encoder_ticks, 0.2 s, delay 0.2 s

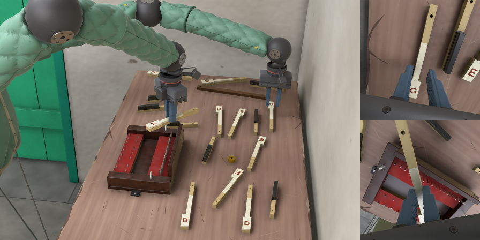R joints 133 7 -130 104 -48 56 24, 679 110 156, 0 0 -100, 70 -72 0, 11. L joints 100 37 -110 59 -76 82 -71, 1007 414 60, 0 -1 -100, -100 1 0, 24. Torso joints 544. Base. Camera 892 -1284 1024, -11 84 -53, 99 13 1
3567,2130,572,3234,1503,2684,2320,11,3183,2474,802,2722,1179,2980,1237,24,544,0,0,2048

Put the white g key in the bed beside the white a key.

3616,2128,540,3300,1530,2640,2509,6,3182,2474,802,2721,1179,2981,1237,24,544,0,0,2048
